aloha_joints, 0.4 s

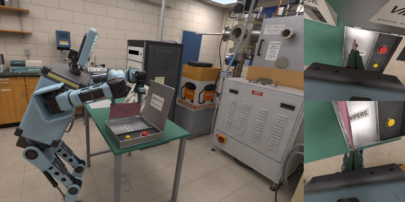R joints 133 16 -87 113 -71 90 -97, 355 -3 209, 0 0 -100, 26 -96 0, 2. L joints 124 13 -82 74 -85 102 -104, 556 49 209, 1 1 -100, 24 -97 -1, 2. Torso joints 418. Base. Camera 330 -1214 625, 24 92 -30, 97 -23 8
[2.162, 0.226, -1.438, 1.288, -1.491, 1.775, -1.818, 0.02, 2.328, 0.272, -1.510, 1.979, -1.237, 1.579, -1.691, 0.02, 0.418, 0.000, 0.000, 0.000]

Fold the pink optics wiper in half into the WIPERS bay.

[2.161, 0.225, -1.438, 1.287, -1.491, 1.775, -1.819, 0.00, 2.328, 0.273, -1.510, 1.979, -1.237, 1.579, -1.691, 0.05, 0.418, 0.000, 0.000, 0.000]
